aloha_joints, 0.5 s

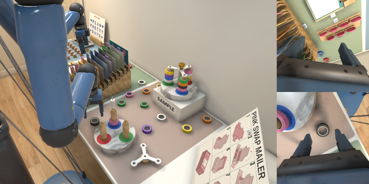R joints -40 -18 115 0 -97 -13, 263 -61 918, -1 0 -100, -80 60 0, 65. L joints 15 15 103 0 -113 -60, 512 332 1049, 9 3 -100, 70 71 8, 94. Torso joints 832. Base. Camera -135 -709 1573, 60 55 -58, 68 -73 1
[0.262, 0.261, 1.800, -0.002, -1.971, -1.047, 1.00, -0.703, -0.320, 2.011, -0.001, -1.698, -0.222, 0.69, 0.832, 0.000, 0.000, 0.000]

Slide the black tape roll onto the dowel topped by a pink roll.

[0.262, 0.261, 1.800, -0.002, -1.971, -1.047, 1.00, -0.703, -0.324, 1.958, -0.001, -1.632, -0.222, 0.69, 0.832, 0.000, 0.000, 0.000]
